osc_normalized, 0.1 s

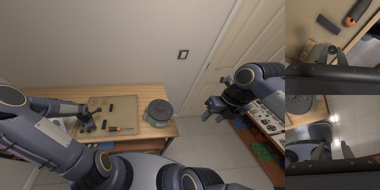R 282 -262 1223, 0 0 -100, 0 -100 0, 48. L 304 387 930, 0 0 -100, -76 -65 0, 24. Base. Camera 50 9 1592, 67 7 -74, 11 -99 0

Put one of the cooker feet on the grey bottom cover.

[0.000, 0.000, 0.000, 0.000, 0.000, 0.000, 0.13, 0.027, -0.107, 0.083, 0.000, 0.000, 0.000, 0.74, 0.000, 0.000, 0.000]
